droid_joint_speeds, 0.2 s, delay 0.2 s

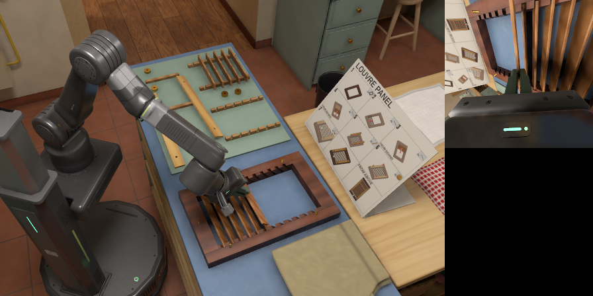R joints 102 43 72 45 50 13, -3 -625 972, 45 -46 -77, -47 60 -64, 5. Torso joints 451. Base. Camera -695 -747 2001, 62 17 -76, 27 -96 0

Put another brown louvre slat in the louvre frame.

[-0.01, 0.02, -0.01, 0.01, -0.02, -0.01, 1.00, 0.000, 0.000, 0.000, 0.00]
